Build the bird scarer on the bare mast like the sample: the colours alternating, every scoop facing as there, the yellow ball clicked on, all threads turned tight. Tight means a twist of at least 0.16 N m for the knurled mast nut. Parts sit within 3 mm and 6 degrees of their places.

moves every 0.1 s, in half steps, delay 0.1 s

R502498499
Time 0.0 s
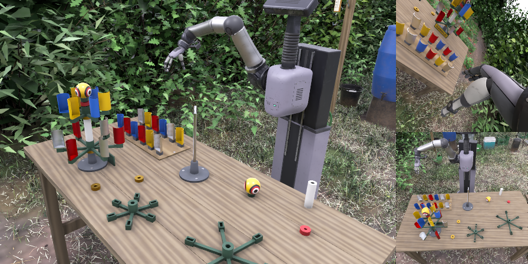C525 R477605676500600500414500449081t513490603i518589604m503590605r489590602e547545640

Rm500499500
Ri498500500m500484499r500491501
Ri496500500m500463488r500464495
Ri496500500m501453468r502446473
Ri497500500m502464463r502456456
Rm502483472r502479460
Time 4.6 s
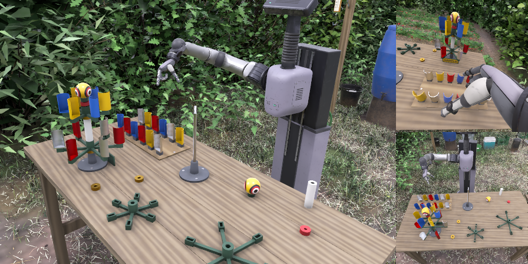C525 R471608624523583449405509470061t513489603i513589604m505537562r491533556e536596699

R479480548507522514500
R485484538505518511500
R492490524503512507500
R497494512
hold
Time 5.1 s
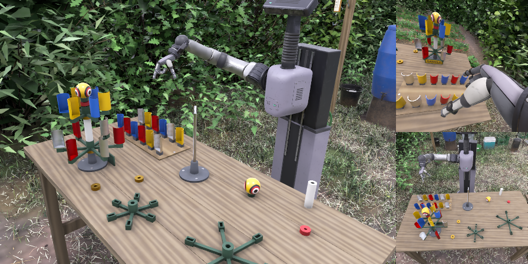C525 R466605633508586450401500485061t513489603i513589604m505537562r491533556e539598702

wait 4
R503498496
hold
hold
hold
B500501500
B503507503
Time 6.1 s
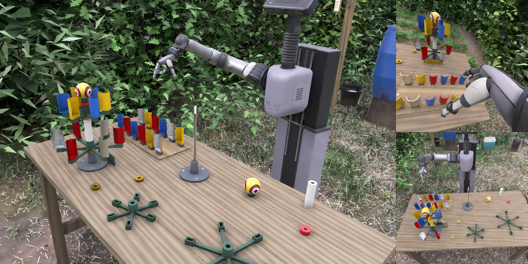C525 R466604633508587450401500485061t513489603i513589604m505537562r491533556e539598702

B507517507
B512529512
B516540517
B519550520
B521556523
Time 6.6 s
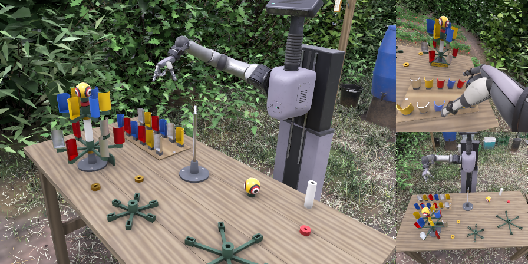C525 R468604617509586451402500482061t513489603i513589604m505537562r491533556e539598687

B523560525
B524562526
B523561525
B522558524
B520552522
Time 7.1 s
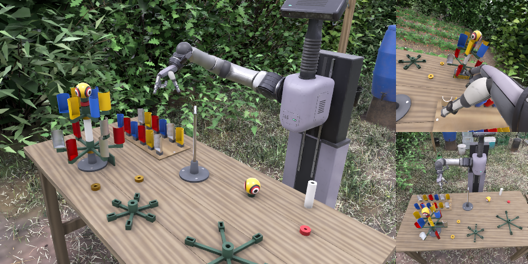C525 R476605570514587452404500473061t513489603i513589604m505537562r491533556e540598647

B517545519
B514535515
B510524510
B505512505
hold
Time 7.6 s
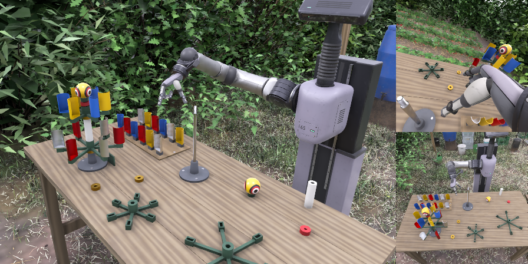C525 R484604537517587453406500467061t513489603i513589604m505537562r491533556e543598619

hold
hold
hold
hold
hold
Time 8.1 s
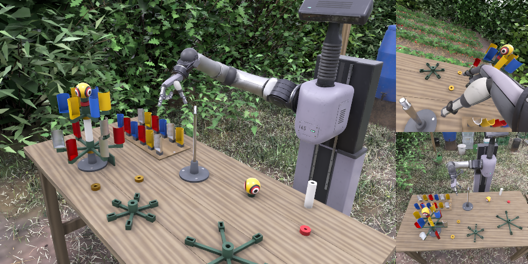C525 R484605537517586453406500467061t513489603i513589604m505537562r491533556e543598618

hold
R489510492t500505501i500496501
R475526481t500512501i500489501
R458560467t500512501i500487501
R442590457t500513500i500487500
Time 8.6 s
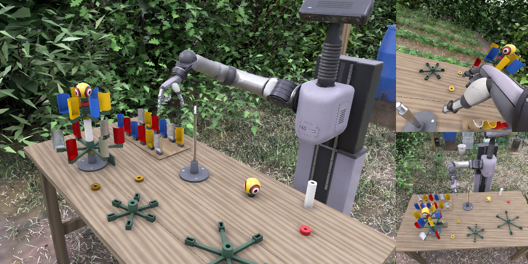C525 R482607535517587453406500466049t513497605i513581605m505537562r491533556e543598617

R432614451t500511500i500494500
R426624449t500513500i500487500m500500499r500500499
R424626448t500503500i500496500m500499500r500501500
R424628448t501512499i501487499m500500499r500500499
R425628450499500503500t500499500i500502500m500500501r500500501
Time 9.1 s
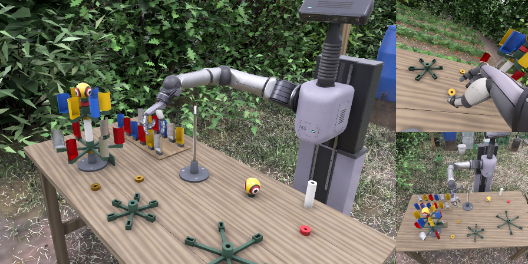C525 R466632525518586453406501466027t513511605i513566605m505536562r491534555e536596607

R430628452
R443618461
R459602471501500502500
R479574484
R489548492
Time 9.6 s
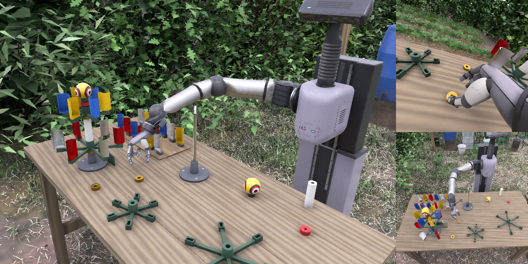C525 R453657516518587453406501466028t513511605i513568605m505537563r491534556e528602588

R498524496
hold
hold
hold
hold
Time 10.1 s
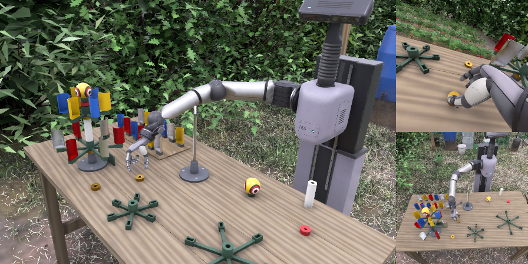C525 R452662516517587453406500466029t513511605i513568605m505537563r491534556e527606584

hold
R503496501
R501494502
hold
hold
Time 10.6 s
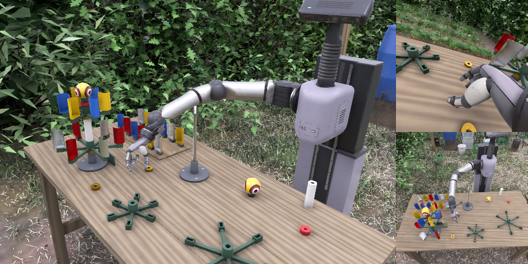C525 R452662516517587453406500466029t513511605i513568605m505537563r491534556e527605584

hold
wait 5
R507494510500506500500e504498518
R511488523500516500500
R520480546501530502500
R526476563501542502500
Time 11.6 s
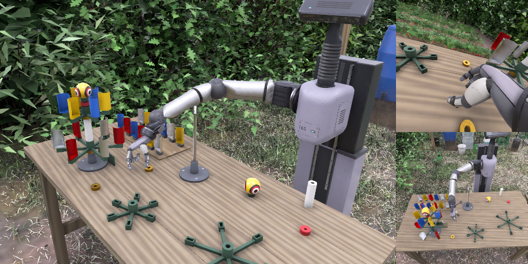C525 R453661518515587452404500471029t513511605i513568605m505537563r491534556e528605587

R534484575498548501500e528454580
R536498574497552499500e530478576
R531516560497548499500e523498558
R523528542498542501500e516510537
R514530524498530501500
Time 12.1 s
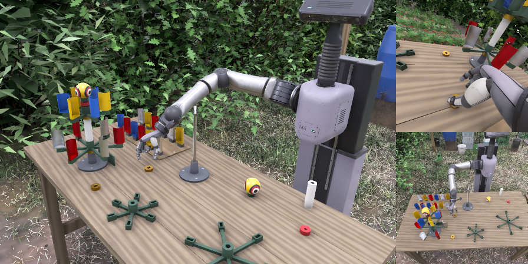C525 R459660533498587450400500505029t513511605i513568605m505537563r491534556e533597602

R507524510501520502500
R504512503500512500500
hold
hold
hold
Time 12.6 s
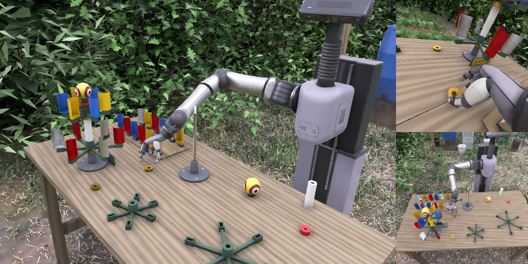C525 R460664535491586450402500518029t513511605i513568605m505537563r491534556e534599604

hold
hold
R502500499
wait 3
R501510497
R501520497
R501532497503498501500
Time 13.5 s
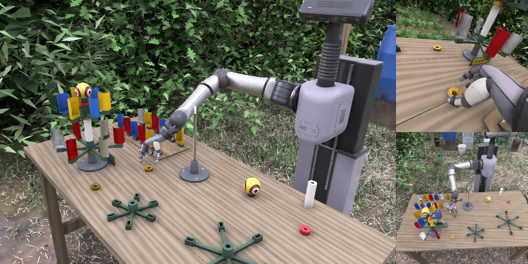C525 R460666535491586450402500518029t513511605i513568605m505537563r491534556e534599604

R500536500t500504500i500496500
R500532500t500505500i500495500
R502522499t500505500
R502512499t500505500i500495500
Rt500504500i500495500
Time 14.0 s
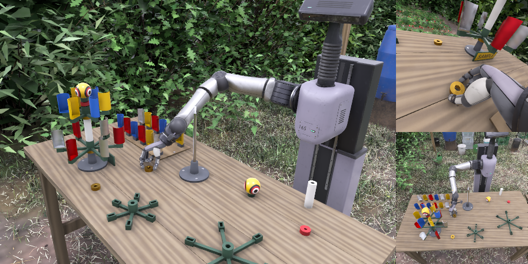C525 R460672535491587451401500517022t513516605i513564605m505537563r491534556e532600601

Rt500504500i500495500
Rt499500500i499500500
Rt500508498i500492498m500500499r500500499
R502496499t501516496i502484496m500500497r500500497
R502482499t502521494i503479494
